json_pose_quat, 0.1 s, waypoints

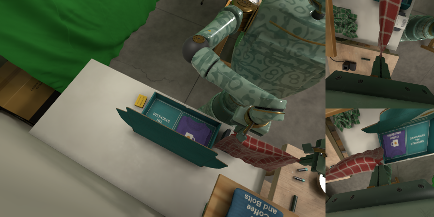R 448 -44 1189, 0 -1 -100, 0 -100 1, 2. L 445 205 1188, 0 0 -100, -100 -2 0, 2. Base. Camera 772 -212 1864, -35 -17 -92, -48 88 2
{"right": {"position": [0.448, -0.044, 1.189], "rotation": [0.003, 1.000, 0.001, -0.002], "gripper": 0.002}, "left": {"position": [0.445, 0.205, 1.188], "rotation": [0.001, 0.713, -0.701, -0.002], "gripper": 0.002}, "base": [0.000, 0.000, 0.000]}

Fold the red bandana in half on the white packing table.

{"right": {"position": [0.447, -0.044, 1.189], "rotation": [0.003, 1.000, -0.002, 0.000], "gripper": 0.004}, "left": {"position": [0.445, 0.205, 1.187], "rotation": [0.001, 0.712, -0.702, -0.001], "gripper": 0.000}, "base": [0.000, -0.028, 0.000]}
